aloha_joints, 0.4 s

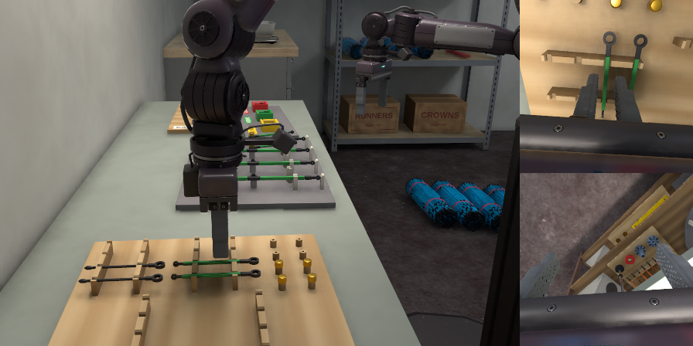R joints -16 5 -15 114 1 -97 14, 352 -148 81, 0 0 -100, 0 100 0, 110. L joints 66 103 -121 82 -36 11 117, 160 647 63, 0 0 -100, -68 73 0, 18. Torso joints 817. Base. Camera -298 1130 412, 59 -73 -35, -78 -63 0
[1.149, 1.795, -2.112, 1.437, -0.627, 0.199, 2.034, 0.16, -0.288, 0.080, -0.256, 1.994, 0.022, -1.696, 0.245, 1.00, 0.817, 0.000, 0.000, 0.000]

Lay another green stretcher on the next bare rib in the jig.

[1.149, 1.793, -2.117, 1.439, -0.621, 0.195, 2.040, 0.16, -0.289, 0.081, -0.256, 1.995, 0.022, -1.696, 0.246, 1.00, 0.817, 0.000, 0.000, 0.000]
